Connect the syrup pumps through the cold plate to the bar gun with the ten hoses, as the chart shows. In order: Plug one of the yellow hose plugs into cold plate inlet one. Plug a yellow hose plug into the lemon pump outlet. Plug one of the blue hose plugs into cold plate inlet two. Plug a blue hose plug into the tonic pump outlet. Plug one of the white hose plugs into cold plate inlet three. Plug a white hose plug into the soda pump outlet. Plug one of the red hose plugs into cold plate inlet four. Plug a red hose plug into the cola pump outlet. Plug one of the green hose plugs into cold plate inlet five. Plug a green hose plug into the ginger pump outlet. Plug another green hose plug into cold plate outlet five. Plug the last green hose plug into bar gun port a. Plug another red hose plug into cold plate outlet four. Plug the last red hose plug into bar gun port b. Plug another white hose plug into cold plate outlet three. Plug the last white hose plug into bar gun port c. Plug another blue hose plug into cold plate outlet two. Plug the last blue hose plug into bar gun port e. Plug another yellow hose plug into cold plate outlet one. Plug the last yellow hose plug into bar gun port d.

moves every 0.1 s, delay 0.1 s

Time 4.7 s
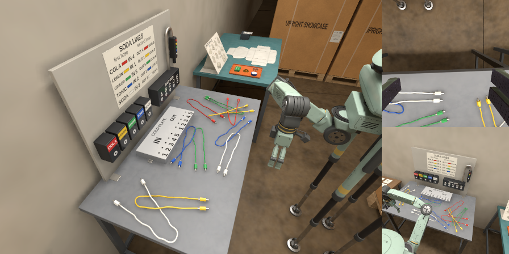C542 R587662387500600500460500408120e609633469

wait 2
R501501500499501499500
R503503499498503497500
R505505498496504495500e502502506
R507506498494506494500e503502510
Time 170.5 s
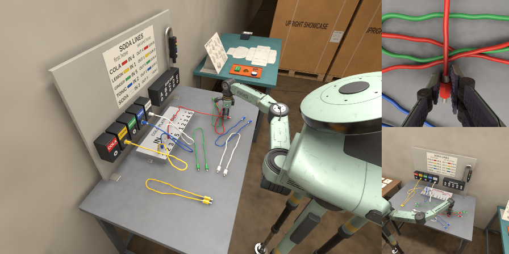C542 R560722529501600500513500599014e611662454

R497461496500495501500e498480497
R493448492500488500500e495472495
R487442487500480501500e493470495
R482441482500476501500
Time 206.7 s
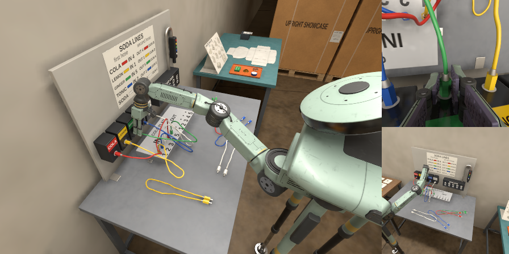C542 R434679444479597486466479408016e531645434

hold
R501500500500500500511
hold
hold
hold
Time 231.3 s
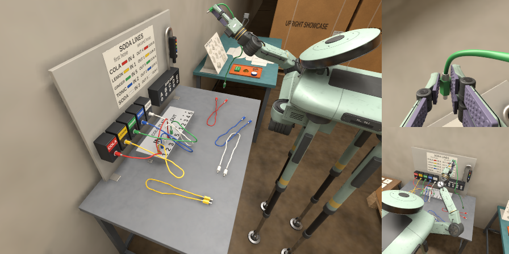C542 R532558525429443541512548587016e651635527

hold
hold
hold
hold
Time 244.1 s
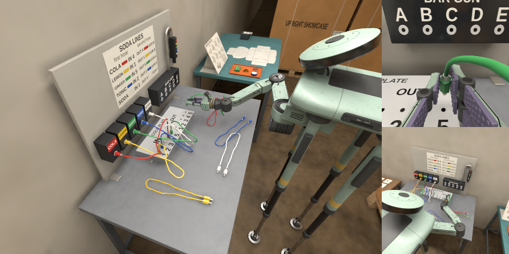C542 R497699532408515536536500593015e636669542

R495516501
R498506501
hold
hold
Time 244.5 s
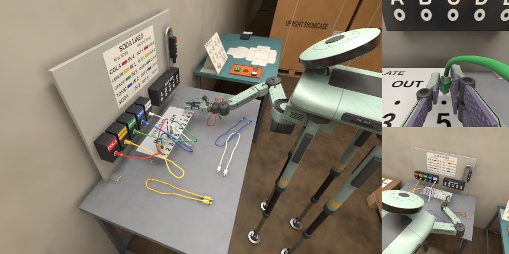C542 R496704533408515535536500593015e634672542

hold
hold
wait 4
R501500500
hold
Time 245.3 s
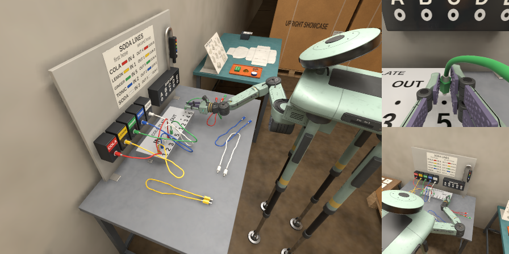C542 R496703532408515535536500593015e634672542

hold
hold
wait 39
R499500500499500496500
R498500500498500493500
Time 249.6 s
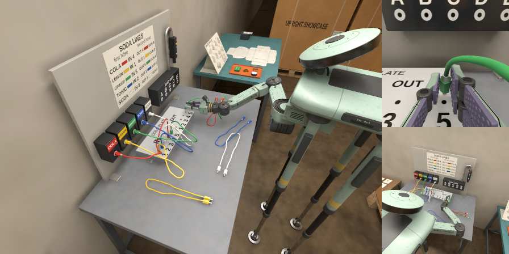C542 R496704533408516535536500593015e634672542

R497500500498500491500
R497501500498500491500
R498501501498500491500
R498500500498500492500
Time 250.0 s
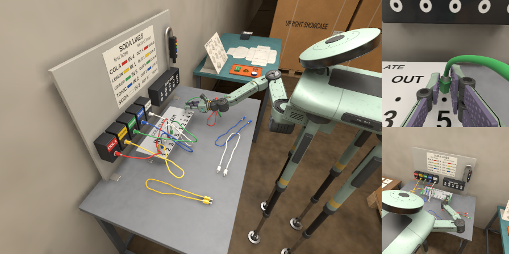C542 R495704533411528535536499593015e631661542

R498500500498501492500
R498500501498501491500e490475494
R498500500498500491500
R498501500498500492500e493483495
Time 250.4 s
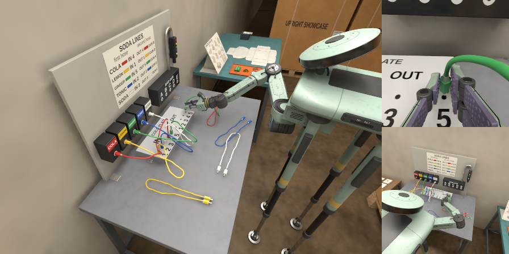C542 R494704533415540534536497593015e627649539

R499502500499500495500
R499504500e500508503
R500505500e502515505
R500506500e502516505
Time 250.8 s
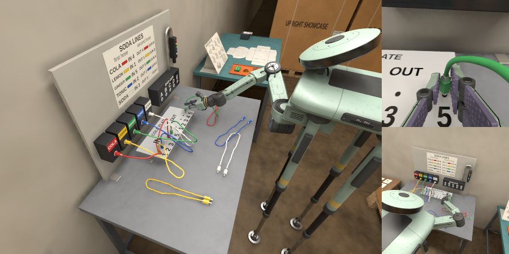C542 R493705533417545534536496593015e625648539

R500506500e500511503
R500506500e500508502
R500507500
R500508500
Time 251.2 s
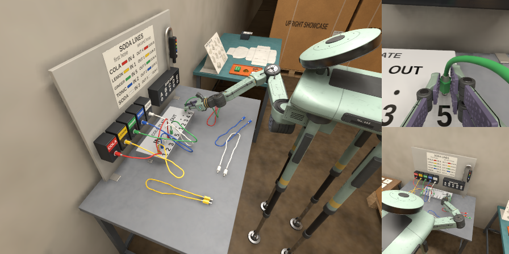C542 R494707532417545534536496593015e625651540

hold
R500503501499500499510
R499500501499500500509
R499500500500500500500
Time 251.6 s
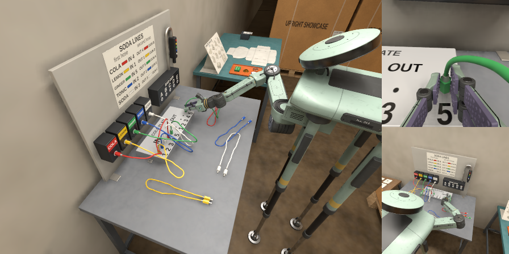C542 R494708533417545533536497593020e625652540

hold
R500500500500500501500
R500501501501500505500
R500501501503500510500
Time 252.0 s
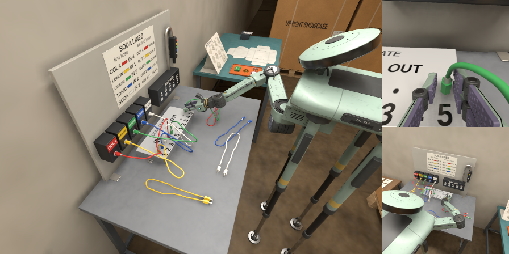C542 R493708533416543534536497593024e626655541

R501502500504500514500
R500501500504500515500
R500501500504500514500
R500501500503500513500
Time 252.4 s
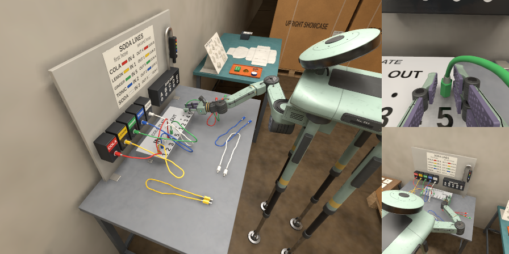C542 R493708533410526535536499593024e630671543

R500501500502499509500
hold
hold
R500500500500500500476
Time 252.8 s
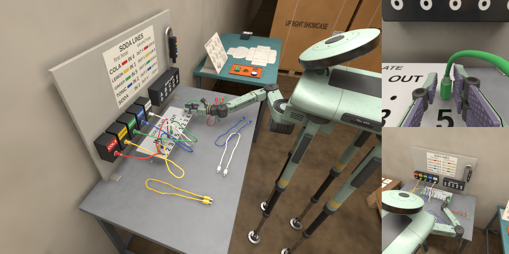C542 R493709533408516535536500593024e634684542

hold
hold
hold
hold
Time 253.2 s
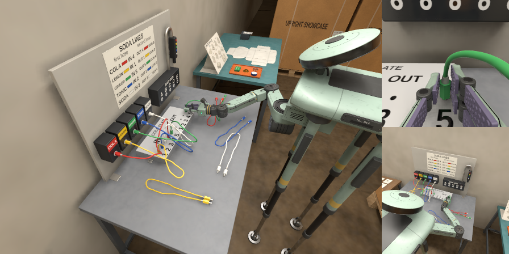C542 R493709533408516535536500593016e634684542

hold
hold
hold
R498505500499500495500
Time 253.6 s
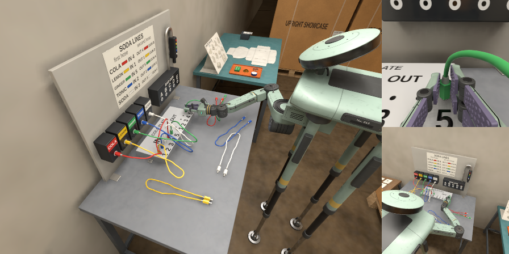C542 R493709533408516536536500593015e634684542

R496510501498500490500
R496515501497500490500
R497518501497500493500
R498517501497500494500
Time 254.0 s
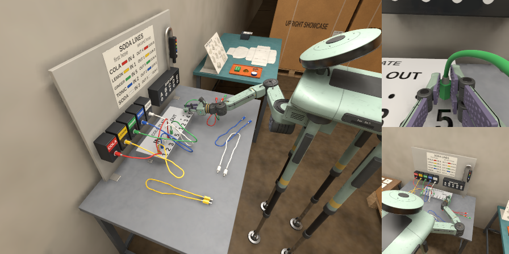C542 R492710533410525535536498593015e630676543

hold
R498514501497500495500
R498512501497500495500
R499506500499500500500
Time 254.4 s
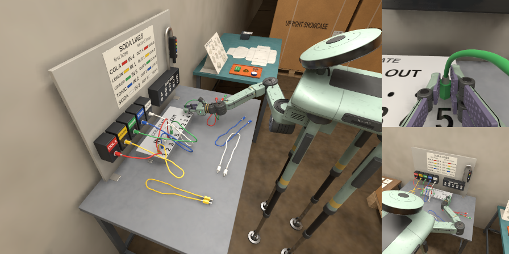C542 R492710533411527536536497593014e629674543

R501500499501500505500
R501499500501500505500
R500498500
hold
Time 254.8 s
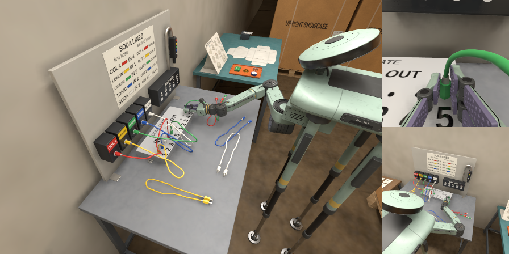C542 R493710533409523536536498593014e631678543

hold
R500498500500499501513
hold
hold
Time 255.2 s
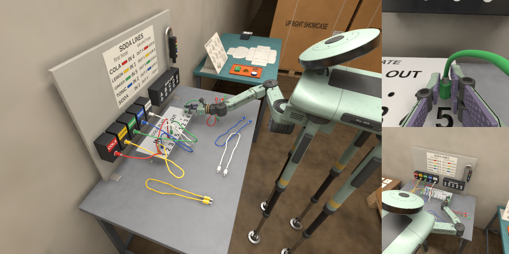C542 R493710533409522535536498593019e631677543

R500501500
hold
hold
R503500499
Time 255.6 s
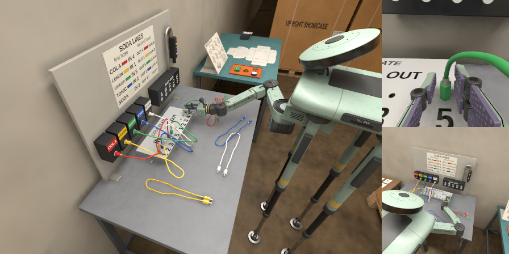C542 R493710533409522535536498593028e631678543

R508499497
R509498497e511508498
Re510523497
Re508533496
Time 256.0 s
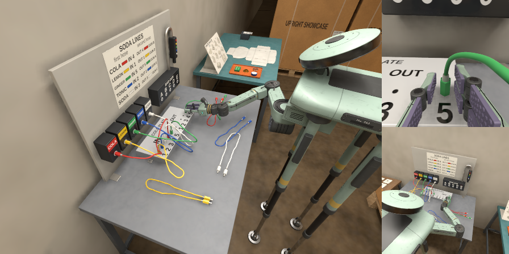C542 R495709532409522535536498593027e634679542

Re505537494
R500500500e504535493
Re503537491
R501500499500500500505e503533491
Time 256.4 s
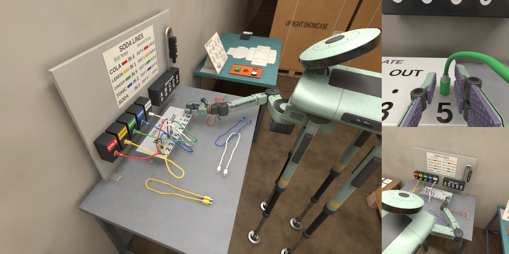C542 R495709532409522535536498593028e637697539

R513497495498501496500e508508496
R529493489496502489500e515473503
R540489485493504480500
R544490484490505471500
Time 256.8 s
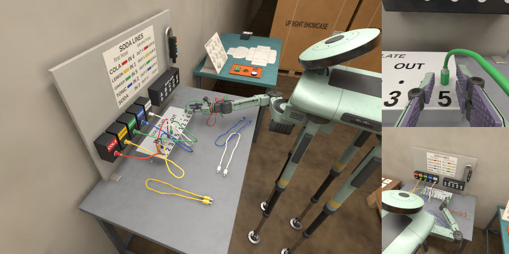C542 R503707529413533536537498593033e640696539

R542487484487507469500
R539479484484510472500
R528474488479516483500
R514472494476524496500
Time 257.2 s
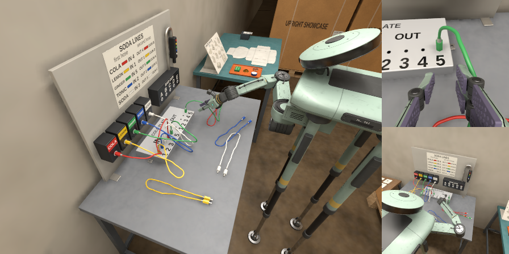C542 R520700523437570534548500588032e641662540

R508475503476529504500
R509478512476532506500
R512483519476533507500e505499498
R514490523477533507500
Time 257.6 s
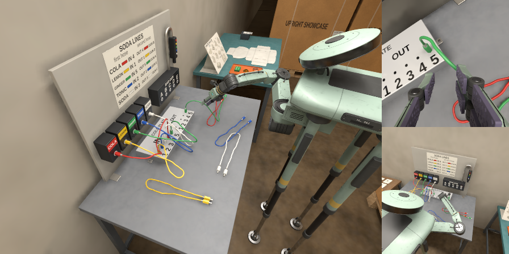C542 R525690525448579532578529555033e639657539

R515495525479533506500
R516498525480534506500
R516499525481534506500e508503498
R516500525482534505500e508501498
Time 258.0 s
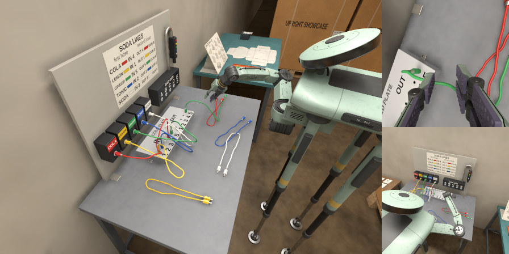C542 R532688537456585530588548494032e644659538

R516501525482535505500e508501498
R516501525483535505500e507501498
R516501525484535505500e506500498
R516501525484536505500e505498498
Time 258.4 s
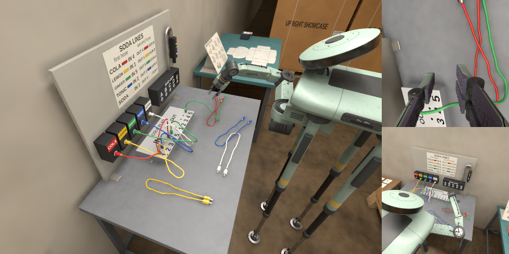C542 R538688546463589528571546448032e646660538

R516501525485537505500e504497498
R516500525486537504500e503496498
R516500525487537504500e502495498
R516501525488538504500e502494498
